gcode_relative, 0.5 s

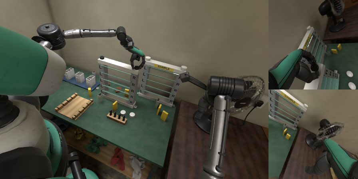R 599 -174 361, 1 -2 -100, 96 27 0, 66, tips 15 6 125, 23 87 126, 6 87 126, -10 40 66, -21 39 60. L 614 279 341, 0 0 -100, -97 24 0, 32, tips 16 -23 124, 23 -69 125, 6 -71 125, -10 -42 56, -22 -41 51. Base. Camera 159 -280 721, 50 61 -62, 82 -57 10

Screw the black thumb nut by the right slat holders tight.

T1 G91 G1 X0.0 Y0.0 Z0.0 A0.0 B0.0 C0.0 S65.4
T2 G91 G1 X0.4 Y0.1 Z-1.4 A-0.2 B0.4 C53.3 S33.6
T2 M100 (thumb) -1.2 0.6 0.0
T2 M100 (index) 0.0 -2.2 1.0
T2 M100 (ring) 0.7 0.9 7.1
T2 M100 (little) 0.5 1.5 4.6
